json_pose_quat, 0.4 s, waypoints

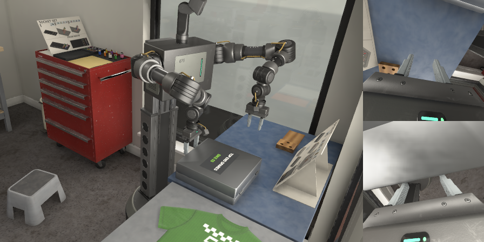R 331 -136 87, 0 0 -100, 27 -96 0, 80. L 439 217 162, 0 0 -100, -96 -27 0, 50. Base. Camera 1278 -1064 916, -66 60 -45, 64 76 7
{"right": {"position": [0.331, -0.136, 0.087], "rotation": [0.000, 0.991, 0.137, 0.002], "gripper": 0.080}, "left": {"position": [0.439, 0.217, 0.162], "rotation": [0.002, -0.797, 0.603, -0.001], "gripper": 0.050}, "base": [0.000, 0.000, 0.000]}

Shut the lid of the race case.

{"right": {"position": [0.331, -0.136, 0.127], "rotation": [0.000, 0.991, 0.137, 0.000]}}
